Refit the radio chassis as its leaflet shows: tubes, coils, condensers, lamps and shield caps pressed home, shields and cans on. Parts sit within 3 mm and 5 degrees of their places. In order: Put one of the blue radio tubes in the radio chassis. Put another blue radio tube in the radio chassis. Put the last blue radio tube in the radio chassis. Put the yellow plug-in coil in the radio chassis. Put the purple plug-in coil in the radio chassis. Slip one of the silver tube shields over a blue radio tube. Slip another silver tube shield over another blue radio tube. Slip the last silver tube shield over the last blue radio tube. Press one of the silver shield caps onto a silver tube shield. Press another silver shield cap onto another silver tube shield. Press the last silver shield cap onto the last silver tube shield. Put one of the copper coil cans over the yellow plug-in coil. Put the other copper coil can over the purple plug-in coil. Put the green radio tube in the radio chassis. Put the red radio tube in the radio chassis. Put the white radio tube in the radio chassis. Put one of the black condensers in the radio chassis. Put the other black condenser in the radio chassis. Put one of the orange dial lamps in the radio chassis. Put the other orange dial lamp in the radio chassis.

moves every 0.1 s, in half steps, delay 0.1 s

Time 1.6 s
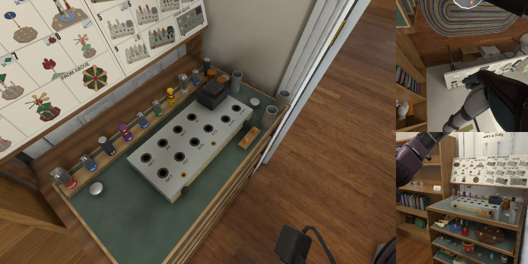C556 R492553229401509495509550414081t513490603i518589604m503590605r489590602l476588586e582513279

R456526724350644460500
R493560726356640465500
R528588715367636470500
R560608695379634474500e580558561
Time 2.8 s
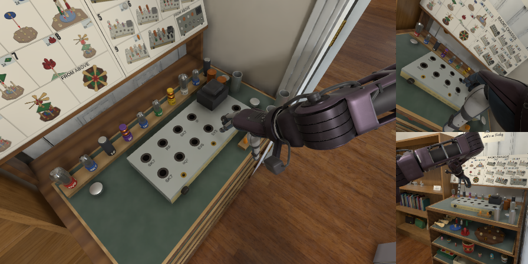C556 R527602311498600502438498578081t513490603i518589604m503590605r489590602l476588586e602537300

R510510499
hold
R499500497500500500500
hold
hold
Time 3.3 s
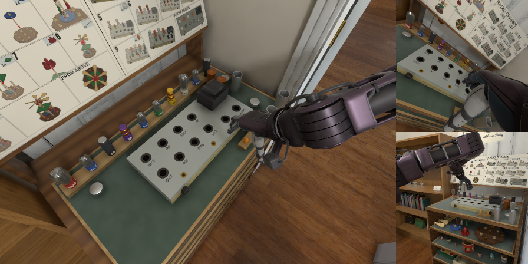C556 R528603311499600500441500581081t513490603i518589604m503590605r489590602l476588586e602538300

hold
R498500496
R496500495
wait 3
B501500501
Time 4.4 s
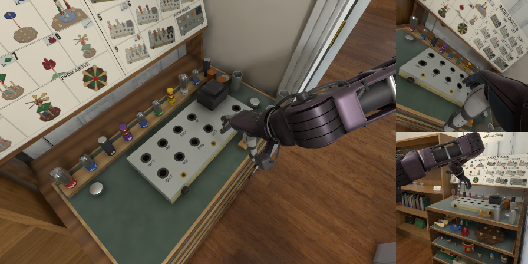C556 R518602312499600500436499577081t513490603i518589604m503590605r489590602l476588586e592538306

B550489563
B555488570
B558487575
B558487575
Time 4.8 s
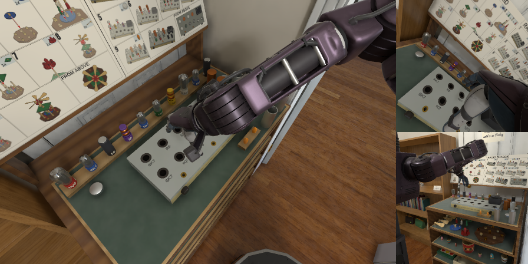C556 R482603313499600500423500563081t513490603i518589604m503590605r489590602l476588586e556538321

B556488572
B551489565
B543490556
B532492542
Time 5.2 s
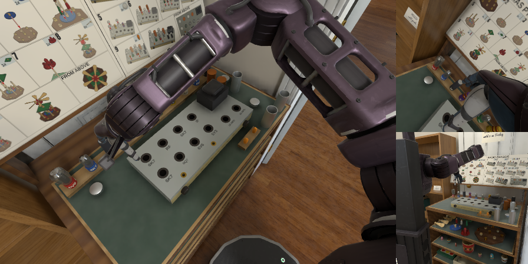C556 R447603307500600500412500547081t513490603i518589604m503590605r489590602l476588586e519538328

B521494527
B509497512
R504500495
hold
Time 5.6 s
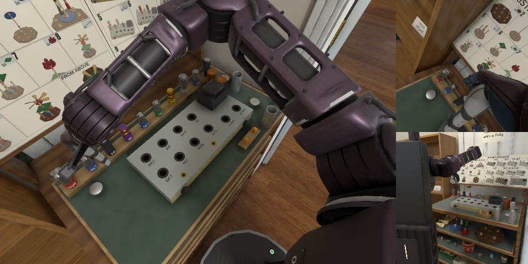C556 R439603304500600500410500543081t513490603i518589604m503590605r489590602l476588586e510537330

hold
hold
hold
hold
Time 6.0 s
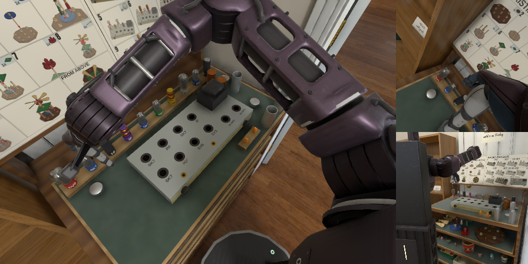C556 R440603304500600500410500543081t513490603i518589604m503590605r489590602l476588586e510538329

hold
R503500496 E498501
E481507
E452519
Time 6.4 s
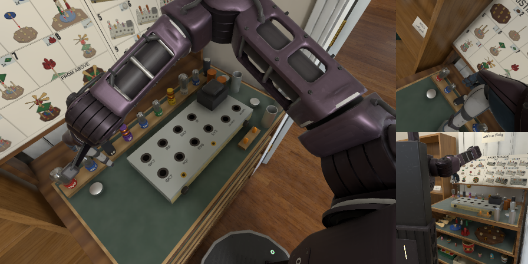C556 R440603304500600500410500543081t513490603i518589604m503590605r489590602l476588586e510538329

E420532
E398541
E395542
E414534
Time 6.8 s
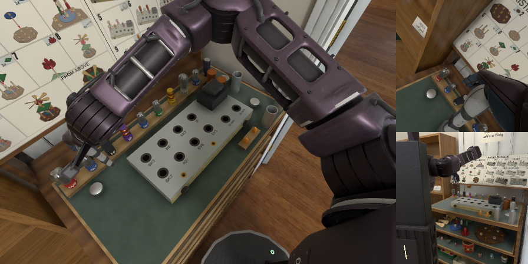C556 R440603304500600500410500543081t513490603i518589604m503590605r489590602l476588586e510538329

E447521
hold
hold
hold
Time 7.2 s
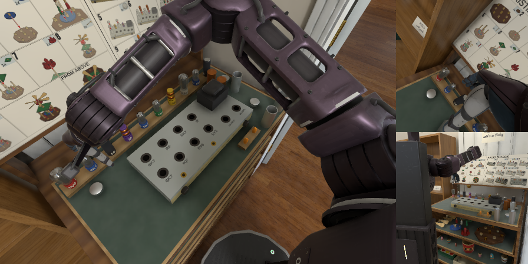C556 R440603304500600500410500543081t513490603i518589604m503590605r489590602l476588586e510538329

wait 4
Rr500497501
Ri501500500m501500500r500480500l501490505
Ri502500500r501451484l504464503
Rm502500500r502450462l506447484
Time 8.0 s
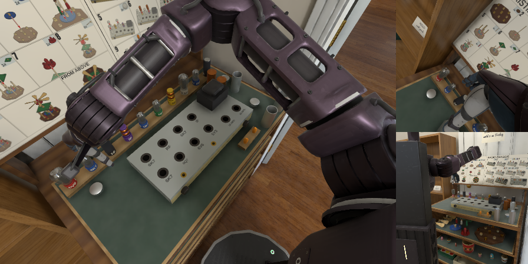C556 R440603304500600500410500543081t513490603i518589604m504590605r489575603l477581589e510538329

Rr501470457l504459461
Rr501492471l501483465
Rl500500482
Rr501500496l500501494
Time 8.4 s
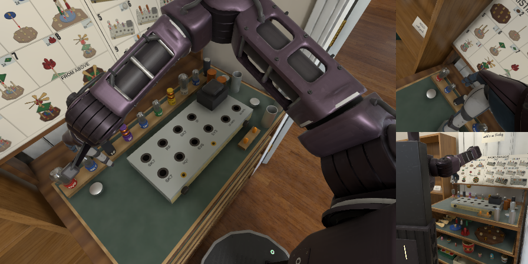C556 R440603304500600500410500543081t513489603i520589604m505590605r491534558l481532555e510538329

R495504497t500508501i500489501m500492500l501500497
R480514498500498500500t500512501i500485501m500488500l501500498
R464526503500494500500t500514501i500487500m500488500
R448540508500490500500t500512500i500490500m500488500
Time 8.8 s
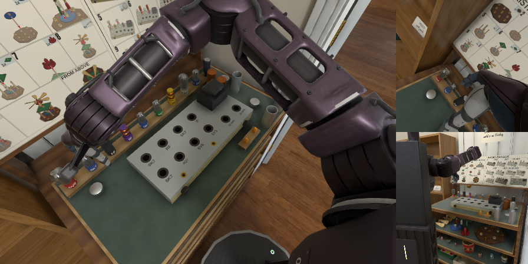C556 R437605304500600500409500542067t513499605i520576605m505580605r492534556l482533551e508540328

R442544509500488500500t500506500i500495500m500490500
R450540509502490501500t500506500i500496500m500495500
R465528506502494501500t500503500i500499500m500499500
R484514500t501516499i500492500m500494499r500500498l500500498
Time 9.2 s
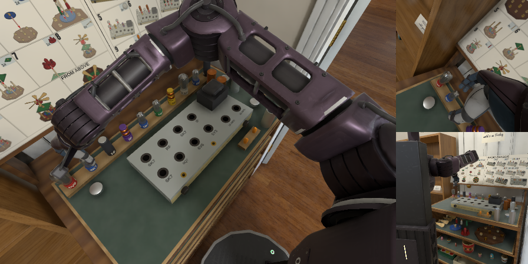C556 R427613307500600500407500536049t513509605i520569605m505570605r492534556l482533550e502546325

Rt500502500i500498500m500498500r499500500l500500499
Rt500498500i500501500
Rr500500501l500500501
R499502497
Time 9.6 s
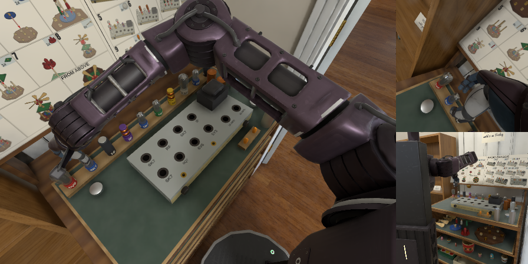C556 R426613307500600500406500535042t513512605i520567605m505568605r491533555l482533549e502546325

R490502506
R476504519e511506513
R465522531
R462546536
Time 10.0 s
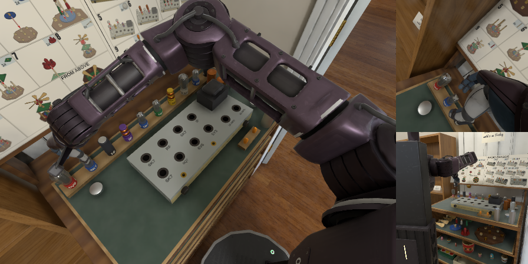C556 R422614310500600500406500535045t513511605i520568605m505568605r492534556l482533550e500548323

R469556535
R481548526
R491530513
R498514504
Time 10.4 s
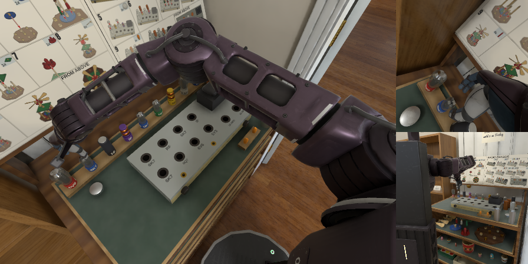C556 R416624317500600500406500535045t513511605i520568605m505568605r492534556l482533550e497555322

hold
hold
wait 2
R503502495
hold
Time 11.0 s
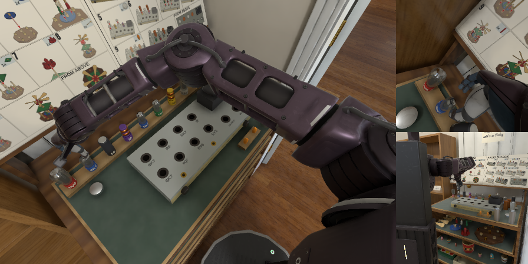C556 R416624317500600500406500535045t513511605i520568605m505568605r492534556l482533550e497555322

R503502495
hold
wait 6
R502528496
R500554496
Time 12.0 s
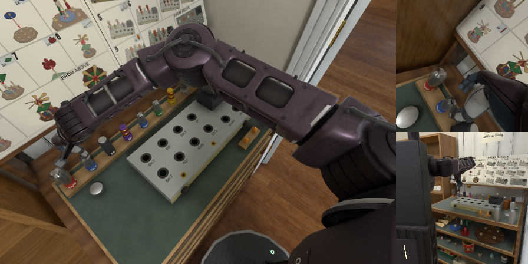C556 R416625317500600500406500535045t513511605i520568605m505568605r492534556l482533550e497556322

R500562496
R501550498e509526509
R502528496e509516512
Re512508516
